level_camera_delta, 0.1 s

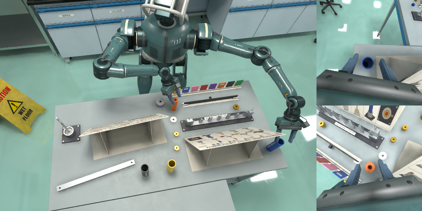R 134 1038 616, 40 86 -30, -59 -1 -81, 51. L 681 1021 368, -2 78 -62, -100 0 3, 62. Base. Camera 1170, 3 88 48, 100 -3 0

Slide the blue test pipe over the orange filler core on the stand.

R500518500500500500500 L500499499500500500500 B500500500
